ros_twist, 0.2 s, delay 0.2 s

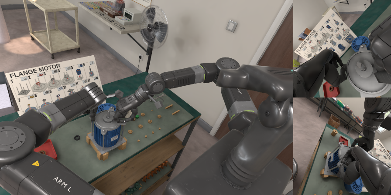R 436 -48 1041, 2 7 -100, 34 94 7, 2, tips 18 33 106, 19 56 108, 7 44 74, -10 40 66, -21 39 59. L 534 53 1040, -4 1 -100, -97 26 4, 2, tips 17 -33 106, 18 -57 108, 7 -43 74, -10 -41 66, -21 -39 59. Base. Camera -4 337 1664, 52 -59 -62, -64 -75 17

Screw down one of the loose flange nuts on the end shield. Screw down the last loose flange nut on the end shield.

right_twist: {linear: {x: 0.000, y: 0.000, z: 0.000}, angular: {x: 0.01, y: 0.01, z: -0.35}}
right_gripper: {position: 0.000}
right_thumb: {thumb_x: 0.000, thumb_y: 0.000, thumb_z: 0.000}
right_index: {index_x: 0.000, index_y: 0.000, index_z: 0.000}
right_middle: {middle_x: 0.000, middle_y: 0.000, middle_z: -0.009}
right_ring: {ring_x: 0.000, ring_y: 0.002, ring_z: -0.006}
right_little: {little_x: -0.001, little_y: 0.003, little_z: -0.005}
left_twist: {linear: {x: 0.000, y: -0.002, z: 0.000}, angular: {x: -0.01, y: -0.01, z: -0.35}}
left_gripper: {position: 0.000}
left_thumb: {thumb_x: 0.000, thumb_y: 0.000, thumb_z: 0.000}
left_index: {index_x: 0.001, index_y: 0.005, index_z: -0.003}
left_middle: {middle_x: 0.000, middle_y: 0.000, middle_z: -0.009}
left_ring: {ring_x: 0.000, ring_y: 0.000, ring_z: -0.008}
left_little: {little_x: 0.000, little_y: 0.000, little_z: 0.000}
cmd_vel: {linear: {x: 0.000, y: 0.000}, angular: {z: 0.00}}
